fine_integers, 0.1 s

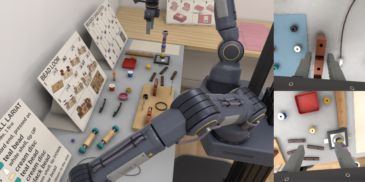R 462 -399 232, 1 0 -100, -11 -99 0, 60. L 487 574 39, 0 0 -100, -12 -99 0, 31. Base. Camera 324 891 813, 11 -78 -62, -98 -18 4
46173,-39930,23166,31333,-1779,87,6031,48674,57429,3897,31311,-1886,34,3130,0,0,0

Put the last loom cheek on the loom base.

46167,-39949,23160,31340,-1781,87,6031,48656,57487,3674,31324,-1892,44,3130,11,11,2
